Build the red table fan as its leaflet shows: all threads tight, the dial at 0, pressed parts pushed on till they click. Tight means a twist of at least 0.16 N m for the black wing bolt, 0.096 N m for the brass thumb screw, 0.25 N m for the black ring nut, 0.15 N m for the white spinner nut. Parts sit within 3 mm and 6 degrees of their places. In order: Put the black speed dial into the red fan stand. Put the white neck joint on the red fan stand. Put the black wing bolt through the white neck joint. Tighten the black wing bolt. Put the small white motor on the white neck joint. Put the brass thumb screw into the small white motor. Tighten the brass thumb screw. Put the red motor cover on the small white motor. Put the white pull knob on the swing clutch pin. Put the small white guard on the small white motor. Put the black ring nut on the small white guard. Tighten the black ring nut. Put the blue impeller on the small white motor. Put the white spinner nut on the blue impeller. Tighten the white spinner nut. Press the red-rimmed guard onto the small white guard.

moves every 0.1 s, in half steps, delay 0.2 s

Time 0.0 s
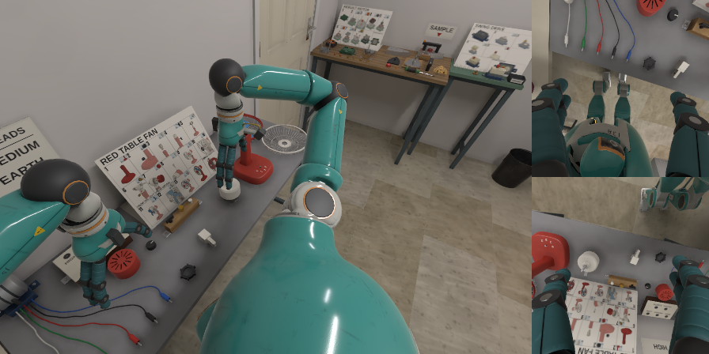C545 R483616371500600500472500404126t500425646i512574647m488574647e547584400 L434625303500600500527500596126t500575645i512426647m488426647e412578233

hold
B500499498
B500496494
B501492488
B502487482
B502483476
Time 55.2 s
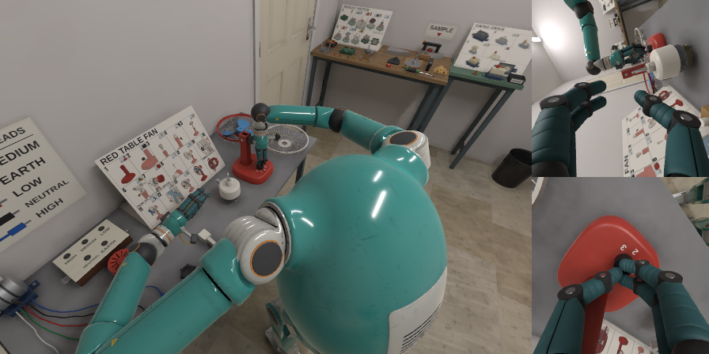C545 R499684450500600500526500403000t500493644i512508645m488506646e574630448 L455657374553500585471594519036t500527645i512474646m488474647e437631256

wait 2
R501500502
R501502502
R500506500
R500508500
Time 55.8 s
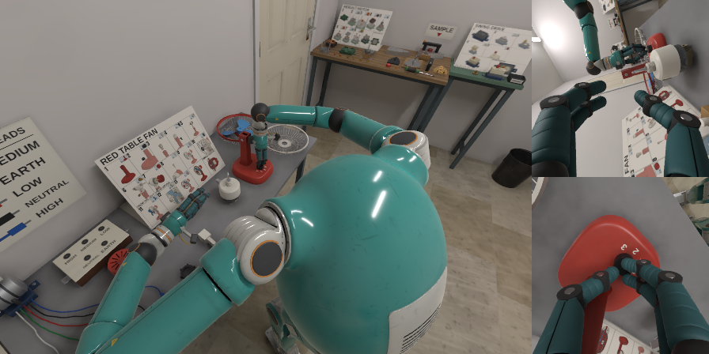C545 R499684450500600500526500404003t500489645i512509647m488510646e574630448 L455657374553500585471594519036t500527645i512474646m488474647e437631256

R500508500
R500508500
R500510500
R498512501m500500501
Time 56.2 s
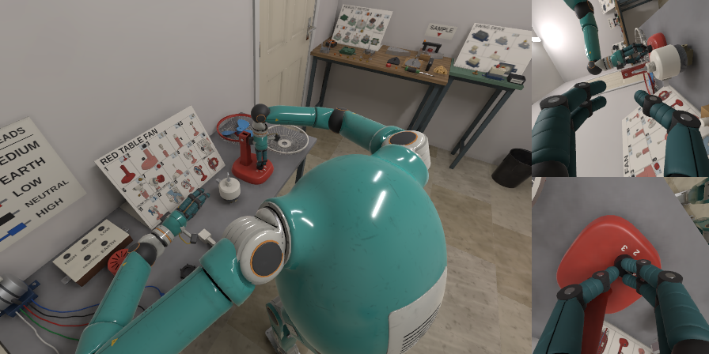C545 R499685450500600500526500404002t500489645i512509646m488509646e574631448 L455657374553500585471594519036t500527645i512474646m488474647e437631256

R500514503
R500516503
Ri500502502
Rm500501502
R500516503m500502502
Ri500503502
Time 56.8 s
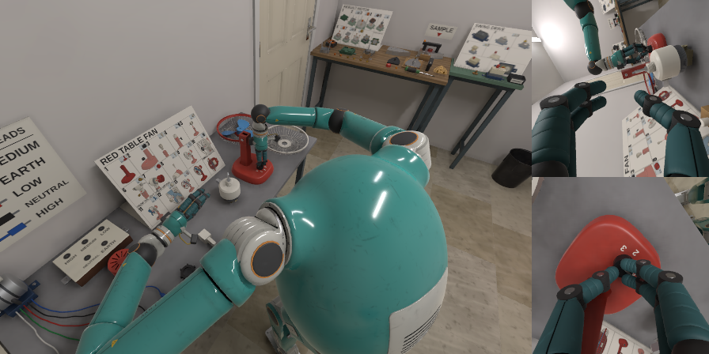C545 R499685450500600499526500404002t500489646i512508646m488509646e574631448 L455657374553500585471594519036t500527645i512474646m488474647e437631256

hold
Ri500504503
hold
R500510503m500503502
R500504503
R498498501i500504502
R500494500t500496500i500507502m500506501
Rt500488500i500517500m500514500
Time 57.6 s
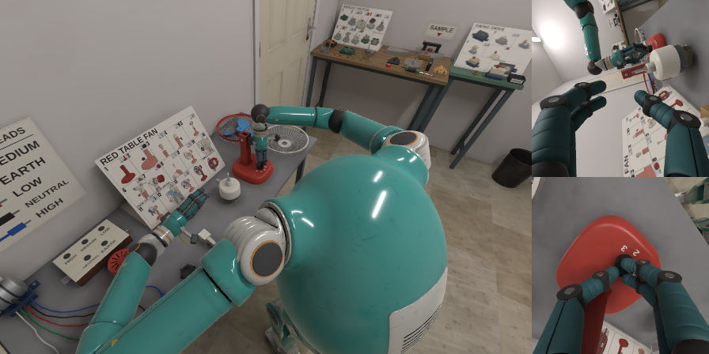C545 R499685450500600500526500403004t500489646i512510648m488510648e574631448 L455657374553500585471594519036t500527645i512474646m488474647e437631256

R500496500t500483500i500518499m500516499
Ri500512498
Ri500505499
hold
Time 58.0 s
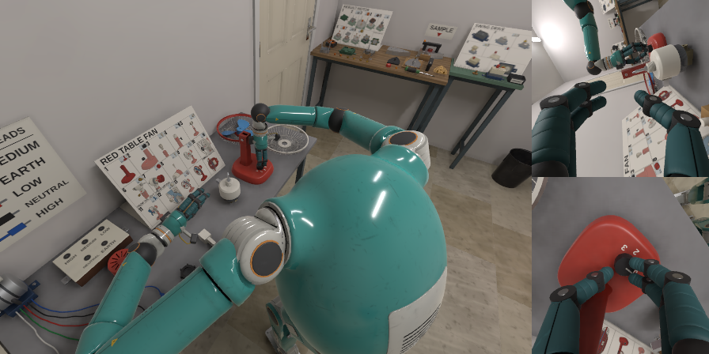C545 R499684450500600500526500403030t500477646i512525648m488523647e574630448 L455657374553500585471594519036t500527645i512474646m488474647e437631256

hold
R500502497
hold
R502500499
R502500499
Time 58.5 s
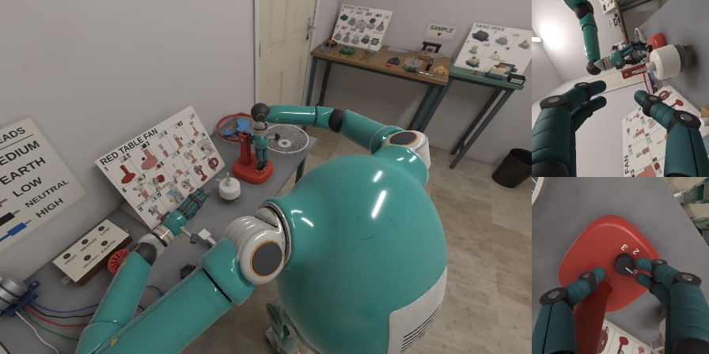C545 R499684450500600500526500403039t500472646i512527647m488528647e574630448 L455657374553500585471594519036t500527645i512474646m488474647e437631256

hold
R500500497
R500500497
hold
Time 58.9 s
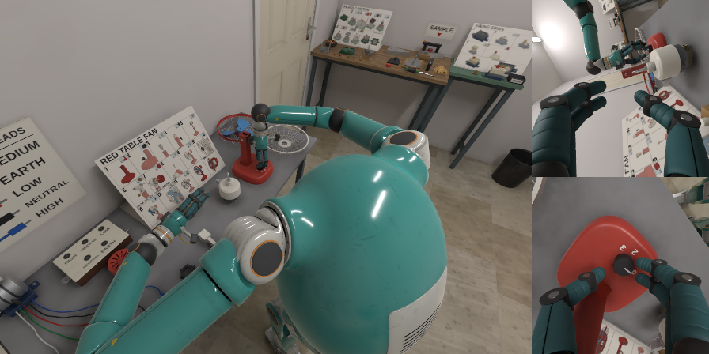C545 R500684449500600500526500403039t500472646i512527647m488528647e575630448 L455657374553500585471594519036t500527645i512474646m488474647e437631256

hold
R500500497
hold
R500502497
R500510500
R500518500
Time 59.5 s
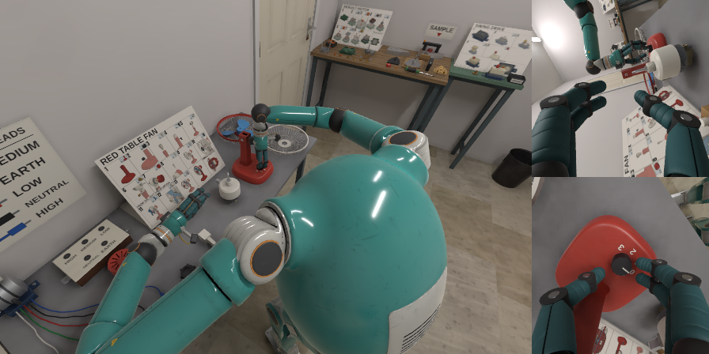C545 R500684449500600500526500403039t500472646i512527647m488528647e575630448 L455657374553500585471594519036t500527645i512474646m488474647e437631256

R500522500
R500520500
R500512500
hold
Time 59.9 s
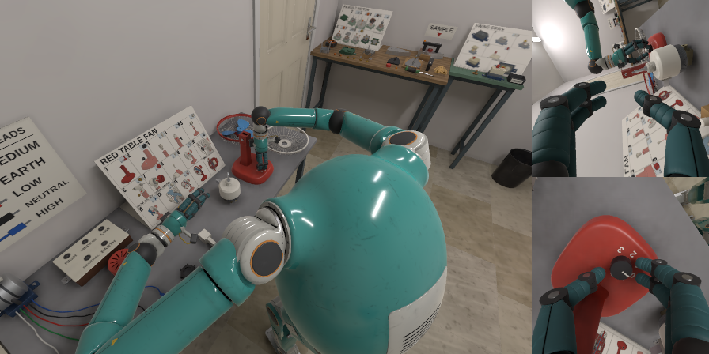C545 R500688449500600500526500404039t500472646i512527647m488528647e575632447 L455657374553500585471594519036t500527645i512474646m488474647e437631256

hold
Rt500504500i500495500m500495500
Rt500509500i500492500m500491500
Rt500507498i500494498m500494498
Rt500503500i500497500m500497500
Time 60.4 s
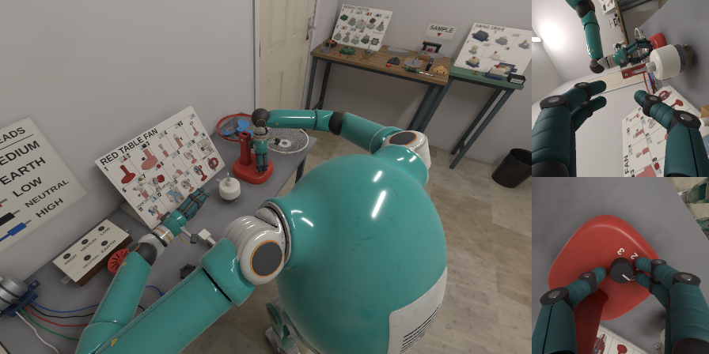C545 R500688449500600500526500404031t500475646i512524647m488524647e575633447 L455657374553500585471594519036t500527645i512474646m488474647e437631256

Ri500498500m500495500
Rt500510497i500493498m500493498
Rt500520492i500485495m500486495
Rt500526488i500481493m500481492
hold
Rm500481493
Ri500482493
R500496500
hold
R500494500
R500492500
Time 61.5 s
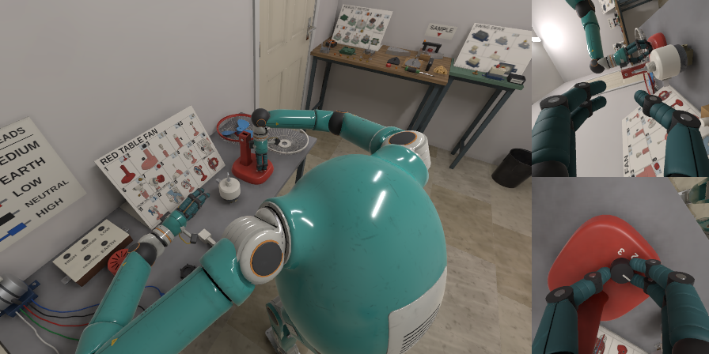C545 R500689449500600500526500404022t500480645i512520646m488519646e575633447 L455657374553500585471594519036t500527645i512474646m488474647e437631256

hold
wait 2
R502500499
R502502499
R500502500
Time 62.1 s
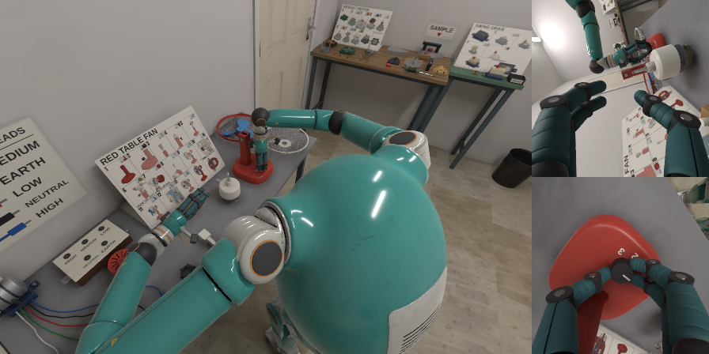C545 R500688449500600500526500404022t500480645i512519646m488519646e575632447 L455657374553500585471594519036t500527645i512474646m488474647e437631256

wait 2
Rt500512496i500490497m500490497
Rt500499500i500499500m500499500
Rt500499500i500501500m500501500
R500500500t500498500i500502500m500503500
Rt500497500i500503500m500503500
Rt500492500i500508500m500509500
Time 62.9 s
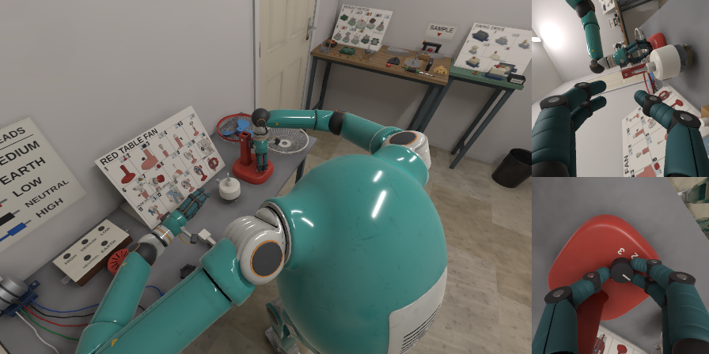C545 R500688449500600500526500404027t500477645i512522646m488522647e575632447 L455657374553500585471594519036t500527645i512474646m488474647e437631256

Rt500491500i500510500m500509500
Ri500507500
Ri500503500m500503500
hold
hold
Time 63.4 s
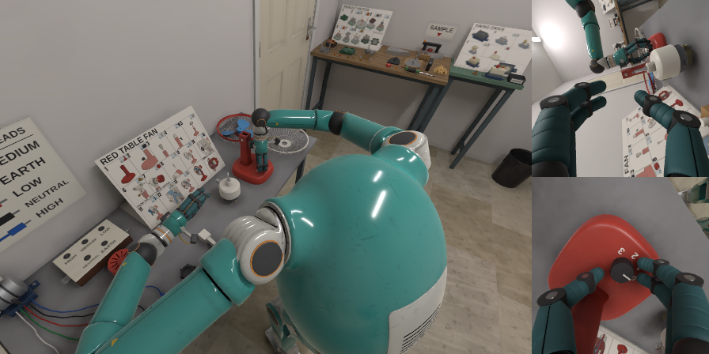C545 R500688449500600500526500403045t500468645i512531647m488531647e575633447 L455657374553500585471594519036t500527645i512474646m488474647e437631256

hold
R503464500 L540492508496526491500t500509500i500491500m500491500
R504426502499500506500t500495500i500504500m500505500 L578486515490552483500
R509408508498502514500t500487500i500513500m500513500 L576490516482560486500
R519406509496504518500t500479500i500521500m500521500 L560498511474560492500
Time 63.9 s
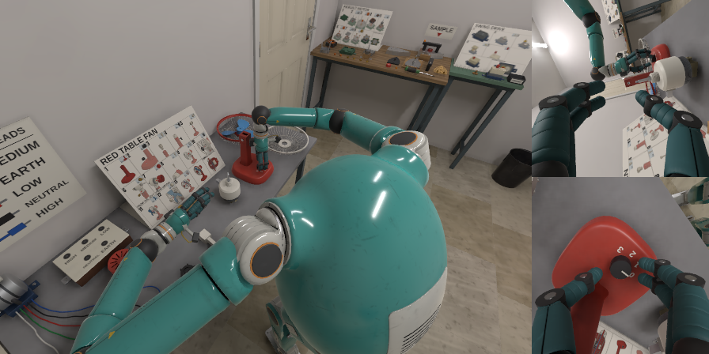C545 R500680449498600500526500403047t500467645i512531647m488531647e576629449 L464655375568498573481596520047t500533645i512469646m488469647e431629263

R528396511494506529500i500518500m500518500 L542504509467558499500
R536386516492506540500t500489500 L525512507462554508500
R544380520491508549500 L509520506455548516500
R545380521492508553500 L498524507450544520500
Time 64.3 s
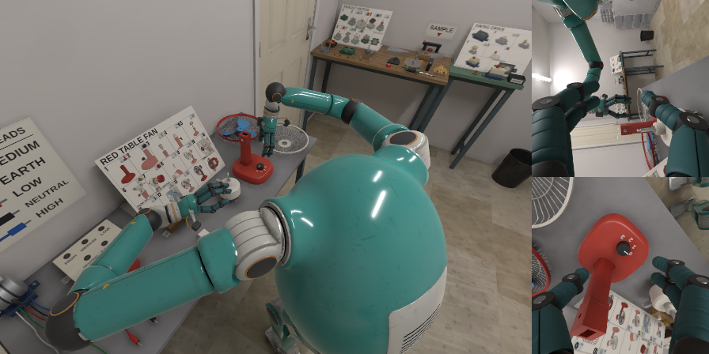C545 R505657451476597497522502402087t500447645i512551647m488551647e591622453 L474657376593511536488599503053t500535645i512465646m488466647e421626284

R544388520492508550500 L484528505447538522500
R537400517492506543500 L474534502443530527500
R527422513493504535500 L466538500441524531500
R519448509495504524500 L458540501441518531500
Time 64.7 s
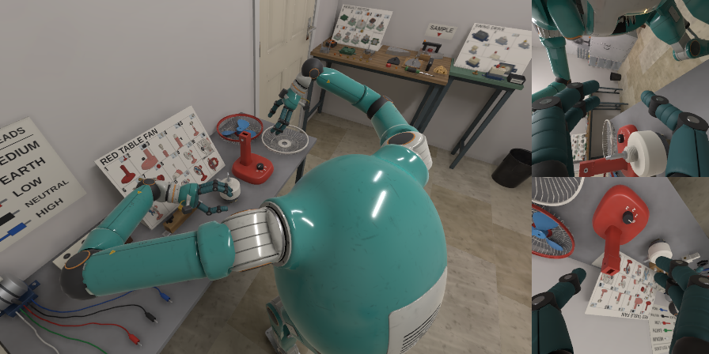C545 R515630456439579494514504401089t500446645i512553647m488553647e614620452 L470665376593537495464587466053t500536645i512465646m488465647e417626303

R512472506498502514500 L450542500440512534500
R505488504 L445542496443508537500
R501496502498500501500 L442542495446504537500
L440544497447500536500
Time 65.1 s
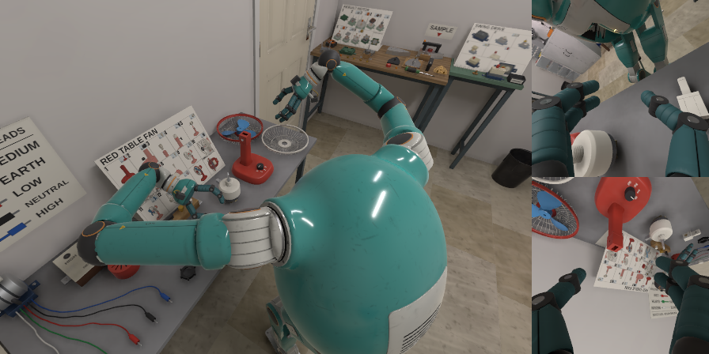C545 R517624457432573494513504401089t500446645i512553647m488553647e620620450 L458675374579552468441552438053t500536645i512465646m488465647e417626320

L445540496452498533500
L449534495461496528500
L456528495471494524500e507490537
L465524496478494521500e504482532
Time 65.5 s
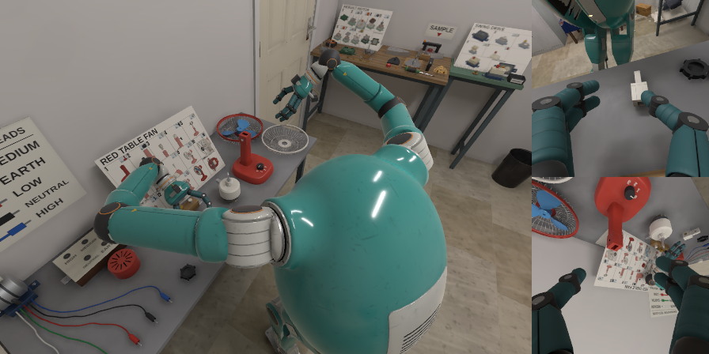C545 R517624457432573494513503401089t500446645i512553647m488553647e620620450 L447683373569555453435518426053t500536645i512465646m488465647e419627331

L476516498486496515500e502486523
L484510499492498509500e503494515
Le502496509
hold
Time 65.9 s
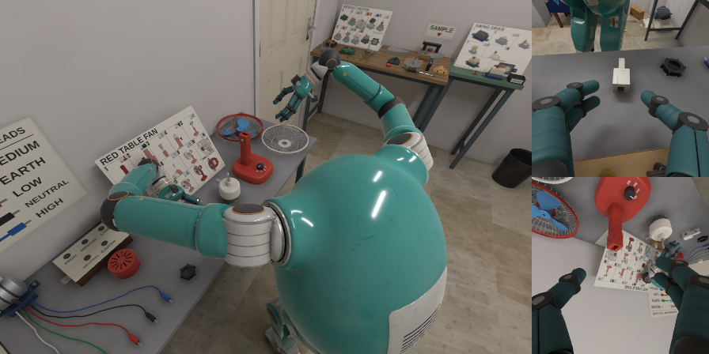C545 R517624457432573494513503401089t500446645i512553647m488553647e620620450 L441686373564557448437501423053t500536645i512465646m488465647e420624337

hold
hold
L519518486t500498500i500503500m500503500
L537536473t500496500
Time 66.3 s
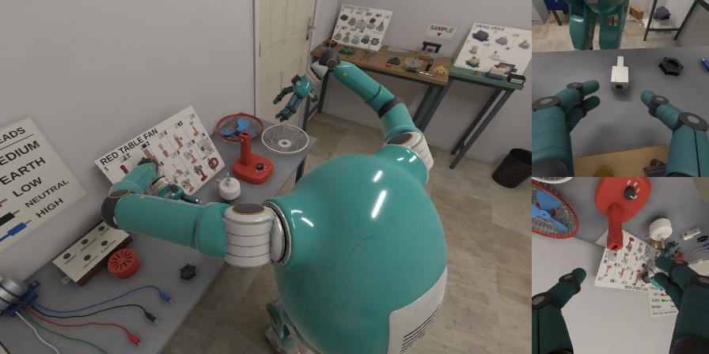C545 R517624457432573494513503401089t500446645i512553647m488553647e620620450 L441687373564557448437500423053t500536645i512465646m488465647e420624337

L539538469t500498500m500502500
L535530474t500494499i500504499m500505499
L527524480t500500501i500500501m500501500
L517516485
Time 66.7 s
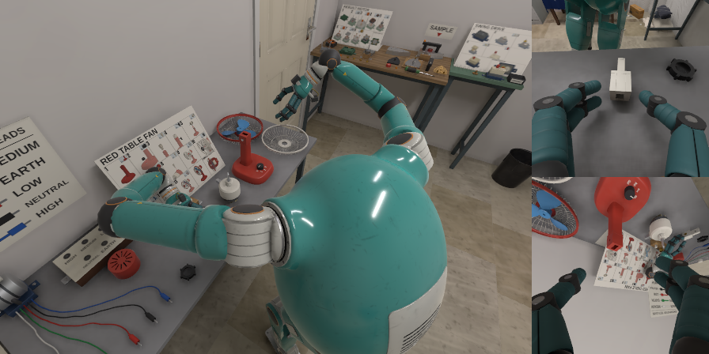C545 R517624457432573494513503401089t500446645i512553647m488553647e620620450 L449694367564557448436500423047t500532645i512468646m488468646e419626332

L507508492t500502501i500499501
L503504498501500502500t500501500m500499500
hold
Lt500495500i500505500m500503501
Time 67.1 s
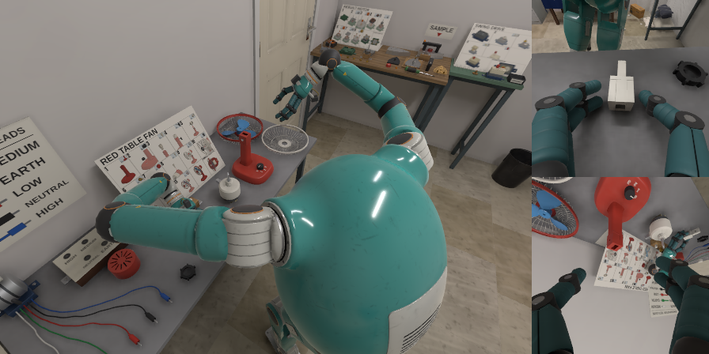C545 R517624457432573494513503401089t500446645i512553647m488553647e620620450 L451696365564557448437501423047t500533646i512468647m488470646e419627330

Lt500488500i500513500m500511501
Lt500488500
Lt500494500i500507500m500512500
Lt500494499i500506499m500507499
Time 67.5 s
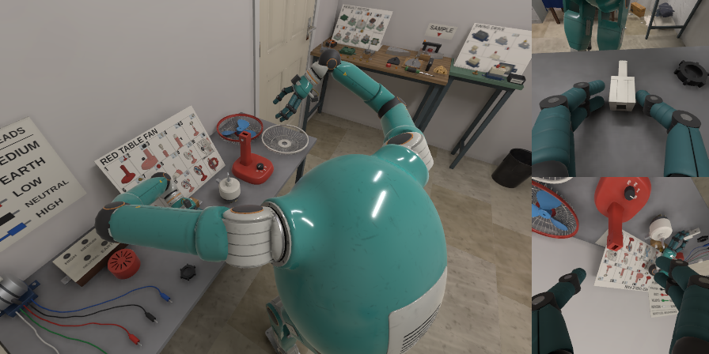C545 R517624457432573494513503401089t500446645i512553647m488553647e620620450 L452696365564557449437501423029t500523646i512478647m488475647e419627330

L498504497t500499499i500501499m500507499
Lt500488496i500509497m500509497
Lt500479491i500517494m500517494
L499502498t500473488i500521492m500522492
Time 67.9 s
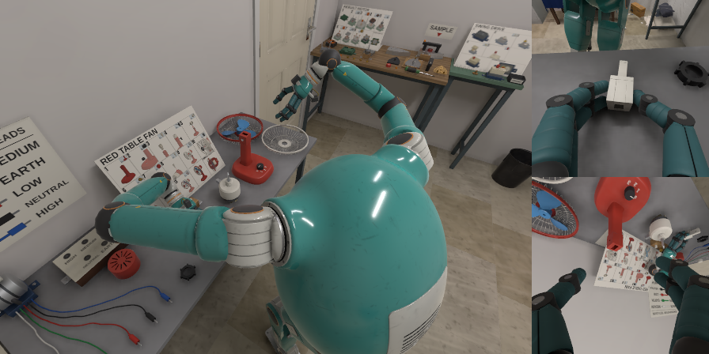C545 R517624457432573494513503401089t500446645i512553647m488553647e620620450 L452696365564557449437501423027t500522645i512479647m488477647e419627330

L499490498t500475489m500521492
L499476498t500476489
L498460501t500482493i500516495m500516495
L498452501t500484494i500514495m500514495
